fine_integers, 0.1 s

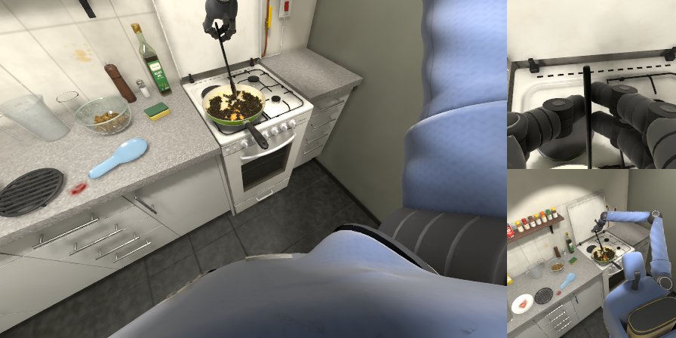R 1002 -120 255, 65 7 -75, 10 -100 -1, 0, tips 0 -15 176, 15 5 178, -15 9 177. Base. Camera 127 -24 510, 55 -15 -82, -27 -96 0
100184,-11982,25501,-28982,-1334,-10835,0,0,-1478,17584,1517,539,17790,-1517,853,17717,0,0,0

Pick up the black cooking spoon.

99942,-7254,25560,-28926,-1317,-10977,0,0,671,16553,1517,-1506,16707,-1517,-651,16981,0,2,-1
